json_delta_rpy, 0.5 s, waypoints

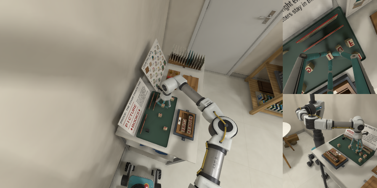R 691 -70 36, 6 -1 -100, 34 -94 3, 24, tips 0 -18 200, 14 8 200, -17 12 201. Camera 189 9 935, 53 11 -84, 20 -98 0

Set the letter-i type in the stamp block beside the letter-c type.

{"arm": {"position": {"x": 0.2, "y": -0.3, "z": 9.1}, "grip": 0.05, "thumb": {"thumb_x": 0.0, "thumb_y": 1.2, "thumb_z": -1.7}, "index": {"index_x": 0.6, "index_y": 1.2, "index_z": -1.5}, "middle": {"middle_x": 3.0, "middle_y": -5.7, "middle_z": -3.4}}}
